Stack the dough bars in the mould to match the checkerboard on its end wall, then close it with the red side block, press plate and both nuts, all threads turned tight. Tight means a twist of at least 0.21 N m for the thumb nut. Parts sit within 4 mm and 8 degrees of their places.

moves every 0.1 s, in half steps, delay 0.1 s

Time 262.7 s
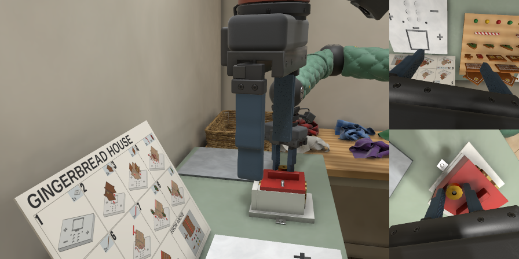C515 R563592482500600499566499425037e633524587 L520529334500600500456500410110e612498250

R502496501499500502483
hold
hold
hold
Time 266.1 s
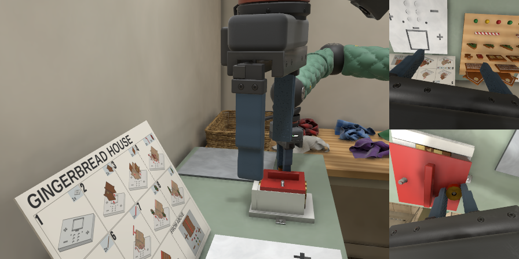C515 R563592482500600500482500598027e634523587 L520529334500600500456500410110e612498250

R504498501500514500500
R504498501500516500500
hold
hold
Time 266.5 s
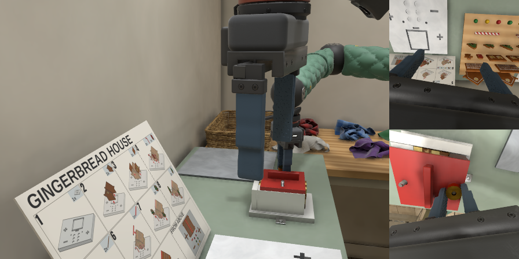C515 R563592482500600500490500599028e634523587 L520529334500600500456500410110e612498250

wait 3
R503498503
hold
hold
R503498503500530500500
R503498503500560500500
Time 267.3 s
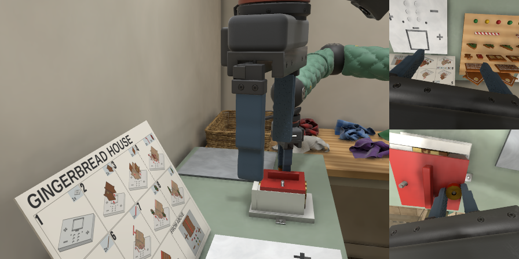C515 R564592482500600500497500600028e634523587 L520529334500600500456500410110e612498250

R503498503500582500500e495498496
R501498504500594500500
R501498504500598500500
R503498505500600500500
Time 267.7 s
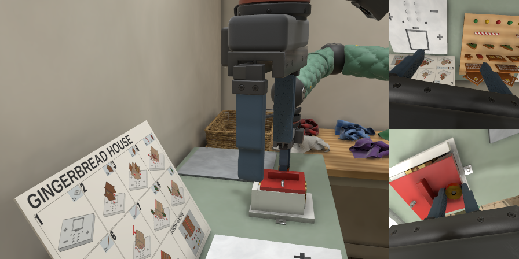C515 R563593482500600500556500583028e634523587 L520530334500600500456500410110e612498250

R503498505500596500500
R503498505500598500500e492500493
R505498504500598500500
R505498504500596500500
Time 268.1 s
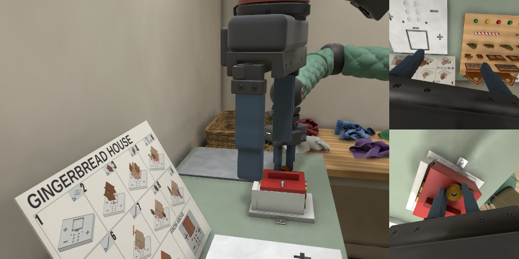C515 R563593482500600500595500530029e634523587 L520529334500600500456500410110e612497250

R506498502500590500500
R506498502500576500500e490500491
R506498502500546500500
R504498501500520500500
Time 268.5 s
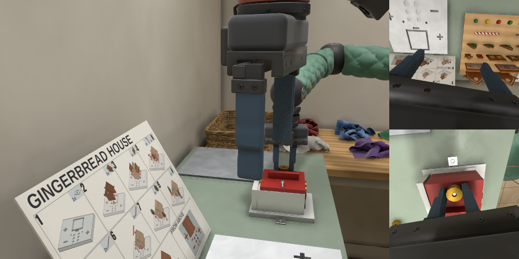C515 R563593483500600500598500480030e634522587 L520529334500600500456500410110e612497250

hold
hold
R504498499500502500510
R504498499500502500508
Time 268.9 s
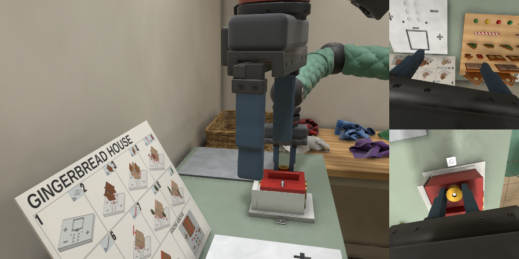C515 R563593483500600500598500478030e634522587 L520529334500600500456500410110e612497250

hold
hold
R502496501500496500500
R502496501500472500500
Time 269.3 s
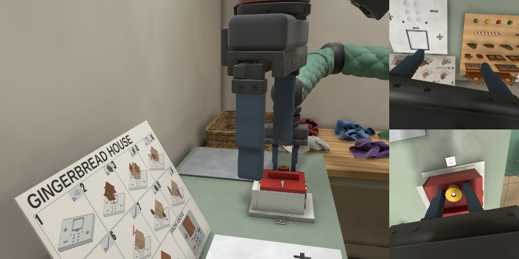C515 R564593483500600500598500479037e634522587 L520529334500600500456500410110e612497250

R502496501500444500500
R504498501500418500500
R504498501500402500500e492504493
R504498501500396500500
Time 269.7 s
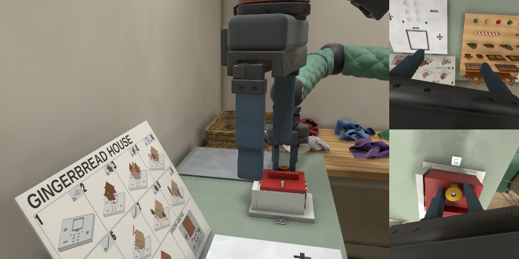C515 R564593483500600500595500530037e634523587 L520529334500600500456500410110e612497250

R502496501500394500500
R502498501500396500500e492504493
R502498501499394502500
R502496501499396502500
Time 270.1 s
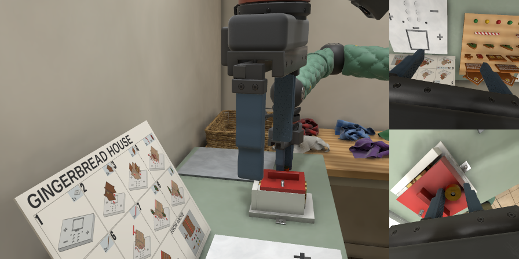C515 R563593482500600500549500587037e634523587 L520530334500600500456500410110e612498250

R504496501500398500500
R504498501500410500500e492500493
R504498501500426500500
R502496501500456500500
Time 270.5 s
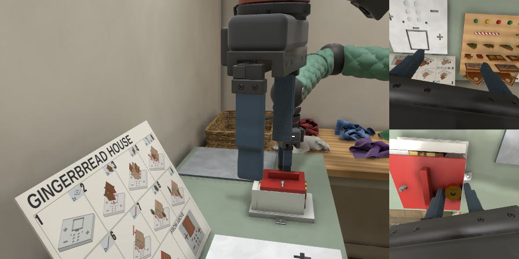C515 R564592483500600500486500599037e634523587 L520529334500600500456500410110e612497250

hold
hold
R502498501500500500483
hold
hold
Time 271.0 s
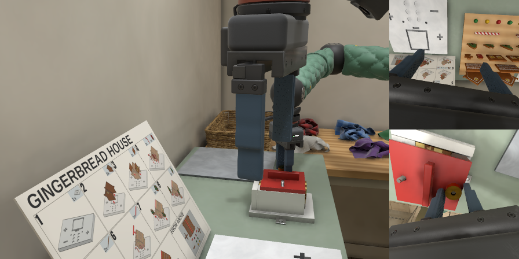C515 R563593482500600500479500598037e633523587 L520529334500600500456500410110e612497250

hold
hold
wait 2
R503496503499500502490
hold
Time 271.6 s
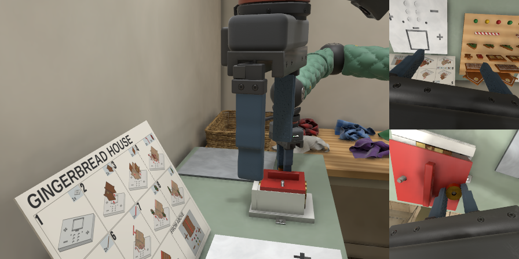C515 R563593482500600500479500598027e634523587 L520529334500600500456500410110e612497250

hold
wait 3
R503496503500528500500
R503496503500558500500
R501496503500584500500
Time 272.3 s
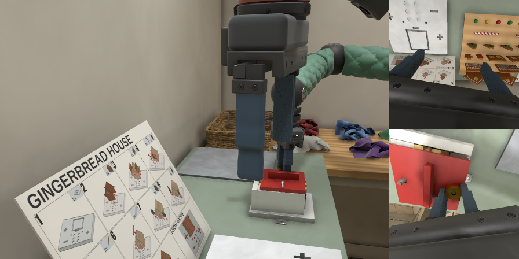C515 R564593482500600500496500600029e634523587 L520529334500600500456500410110e612497250

R502498501500478500490e493504496
hold
hold
R504498501
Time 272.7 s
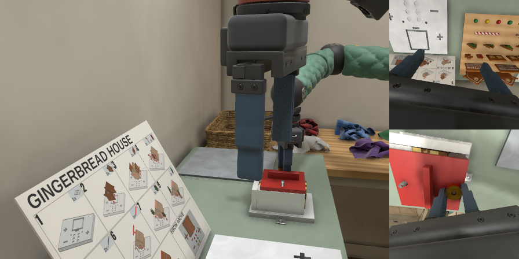C515 R564593482500600500486500599028e634523587 L520530334500600500456500410110e612497250

hold
R504498501500504500500
R504498501500510500500
R504498501500514500500
R502498501500516500500
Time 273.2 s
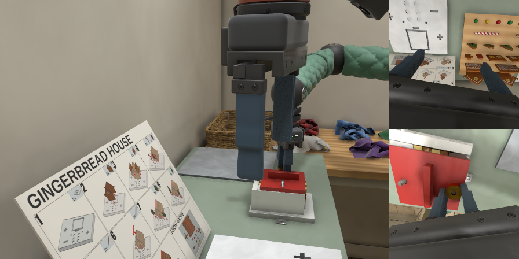C515 R564593482500600500489500599028e634523587 L520529334500600500456500410110e612497250

R502498501500514500500
R502498501500510500500
hold
hold
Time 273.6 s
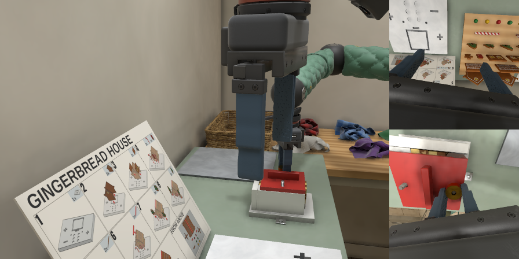C515 R564593482500600500495500600028e634523587 L520529334500600500456500410110e612497250

R502498501500502500514
hold
hold
R504496501
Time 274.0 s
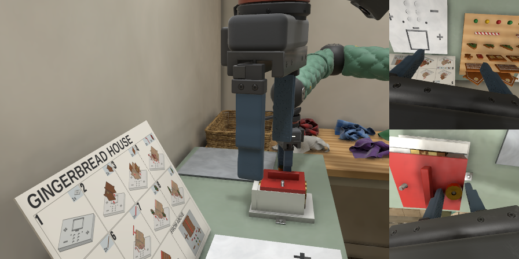C515 R564593482500600500496500600042e634523587 L520529334500600500456500410110e612497250

R504494501
R504480501
R502462501499502502500
R500454500498512499500
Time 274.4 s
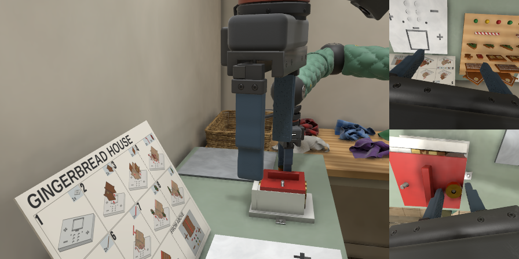C515 R564589482500600500497500600042e634522587 L520529334500600500456500410110e612497250

R496456499498522499504
R487468496497530497500
R473480491497536497500
R461494485497538497500e467500472
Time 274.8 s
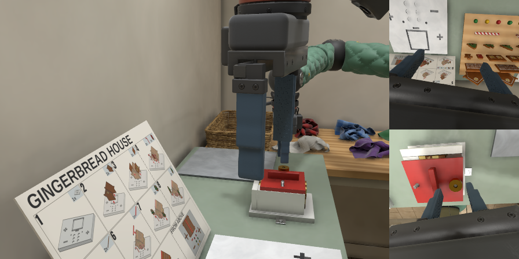C515 R560583481502600498517502599046e633519586 L520529334500600500456500410110e612497250

R447502481497538497500e459506466
R440510478497538497500e455510462
R439514480496538499500
R441516481496538499500
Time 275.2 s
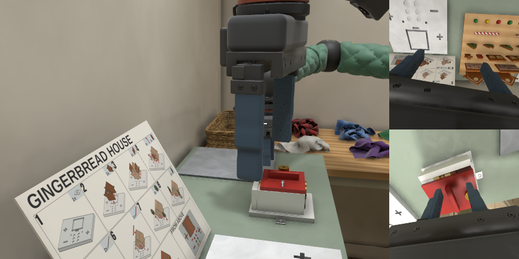C515 R548585477503600495543504590046e625520579 L519530334501600500456500410110e612498250

R443514481496536499500
R443514481494538498500
R445514480496538499500
R445516482497538497500
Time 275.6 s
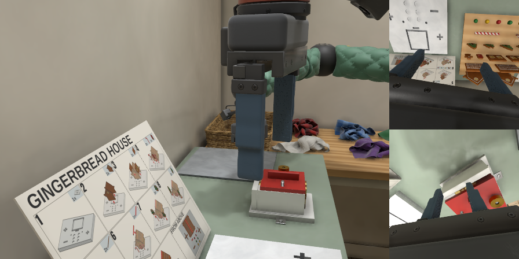C515 R536589473503600491566505575046e618523573 L520529334500600500456500410110e612497250

R445514480497538497500
R443514481496538499500
R445514482496538499500
R445514480496538499500
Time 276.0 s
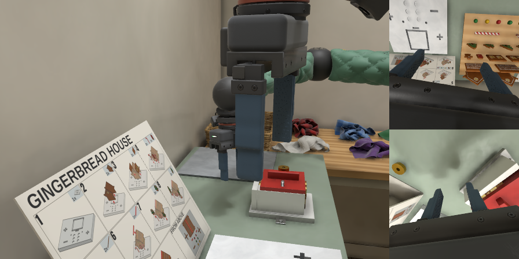C515 R524592469502599488584505554046e612526566 L520530334500600500456500410110e612497250

R445514482495538496500
R444514480497538497500
R443516481496538499500
R438516478496538499500
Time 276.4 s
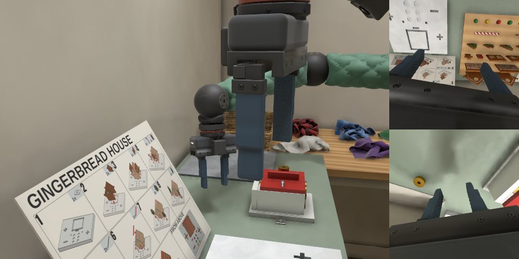C515 R511596465501599485595503530046e606530557 L520529334500600500456500410110e612497250

R433518478496538499500
R432520478496538499500
R435522479496538499500
R451518484496536499500
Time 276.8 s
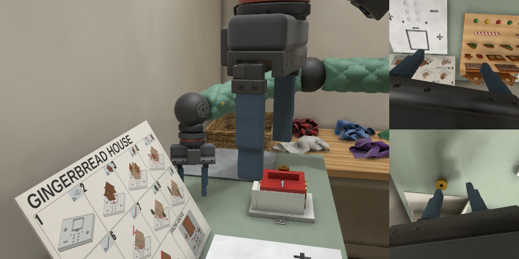C515 R497601460499598482600502503046e599533547 L519530334500600500456500410110e612497250

R468516489496534499500
R484512497498526499500
R496510501498516499500
hold
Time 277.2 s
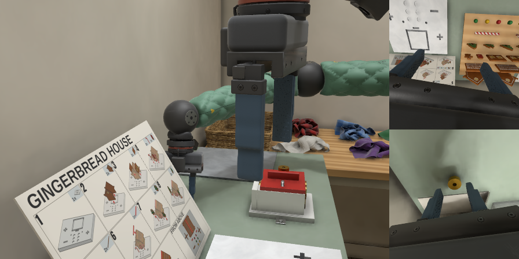C515 R492604459496598480599500484046e597535543 L520529334500600500456500410110e612497250

R503500499500502500500
hold
hold
hold
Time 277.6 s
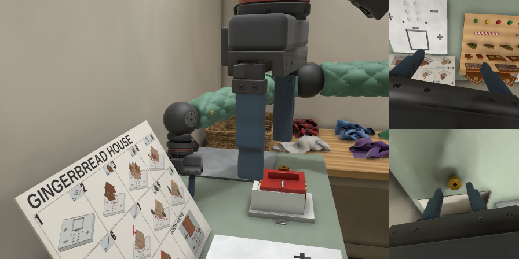C515 R492605458496598481598500483046e597536543 L520530334500600500456500410110e612497250

hold
hold
R504496501
hold
R504496501
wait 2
R503510499
R504526495500498500500
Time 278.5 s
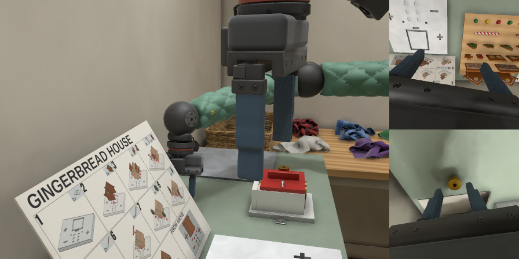C515 R492605459496598481599500483046e597536543 L520529334500600500456500410110e612497250

R506534496
R503526497
R502514501
R504506501
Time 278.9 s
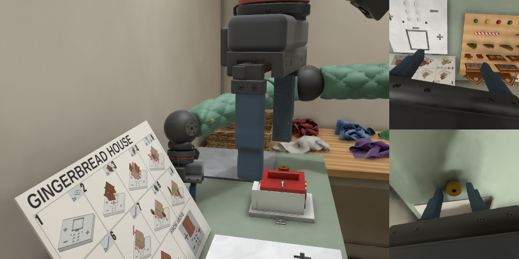C515 R492611458497598480599500484046e597539542 L519530334500600500456500410110e612497250

hold
hold
R502496501500500500474
hold
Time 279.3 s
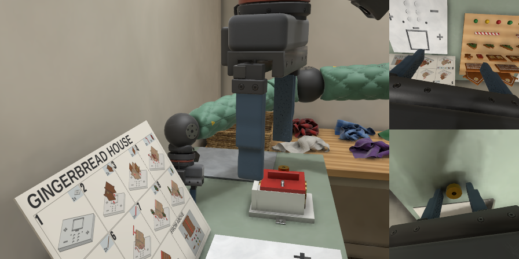C515 R493612458497598481599500484046e597540542 L520529334500600500456500410110e612497250

hold
hold
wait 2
R504482501500498500490
R506468500500494500500
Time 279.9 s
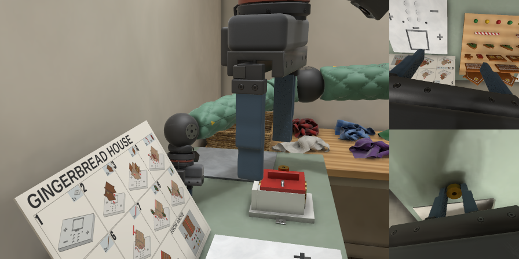C515 R492612458497598481599500484027e597539542 L520529334500600500456500410110e612497250

R523460499499482502500
R545460498499470502500
R570462498500464500500
R587462499501464498500
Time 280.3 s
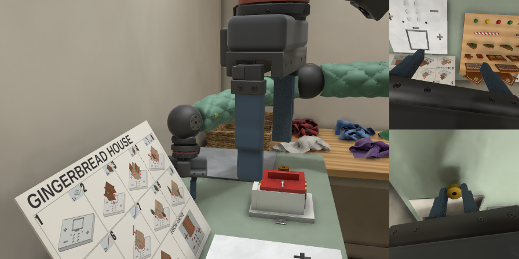C515 R498604457499598480600501499027e600535548 L520529334500600500456500410110e612497250

R589466497498462499500e519484533
R585468498498460499500e518488529 Le484512503
R584468500501460498500
R588464501501460498500
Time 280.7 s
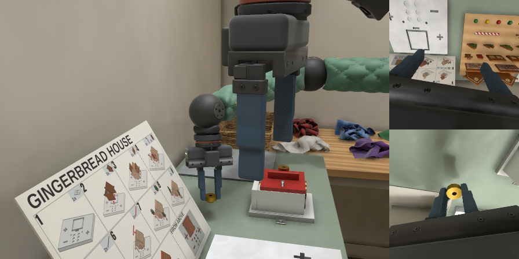C515 R516598457504598481597501526027e605531557 L520529334500600500456500410110e612497250

R590464506500462500500
R592458507500460500500
R594456508501460498500
R594456508501460498500
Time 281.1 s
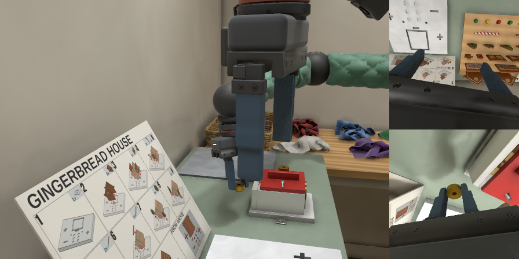C515 R534591458509598483586501552027e611527565 L520529334500600500456500410110e612497250

R596456508499460497500
R591462511498462499500
R575476510500464500500
R551494506501466498500
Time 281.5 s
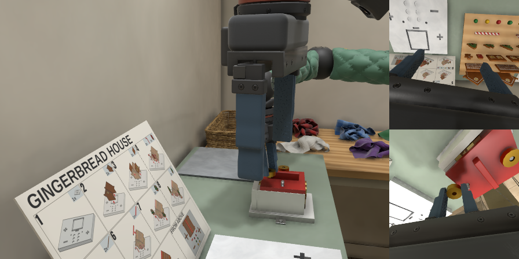C515 R552583460514598486568501573027e617524572 L520529334500600500456500410110e612497250

R527508502501474498500
R512516502500484500500
R506512502500494500500
hold
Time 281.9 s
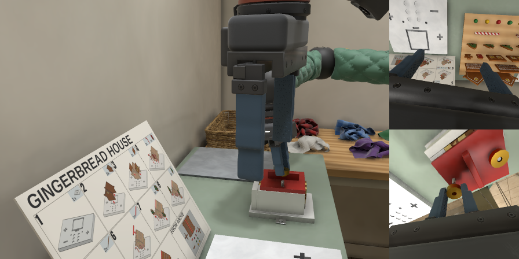C515 R557585460516598489556500583027e618526572 L519530334501600500456500410110e612498250

hold
hold
hold
R500502500
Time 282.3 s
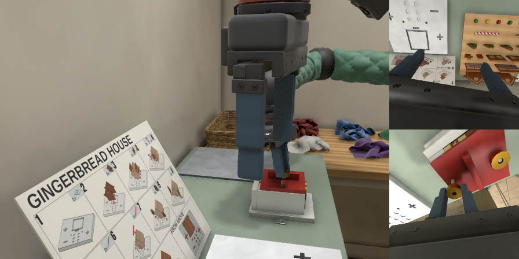C515 R557586460516598489555500583027e618526572 L520529334500600500456500410110e612497250

R500506500
R501510503
R501508503
R502508501
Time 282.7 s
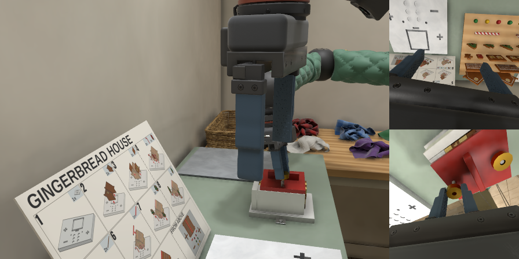C515 R557588460517598489556500583027e617527572 L520530334500600500456500410110e612497250

R502506501
R504508501
R504506501
R502506501
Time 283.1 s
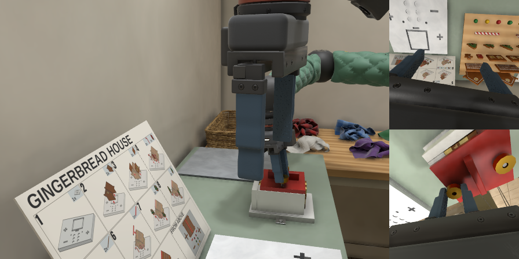C515 R557590460517598489556500583027e617528572 L520529334500600500456500410110e612497250

hold
hold
hold
R502498501
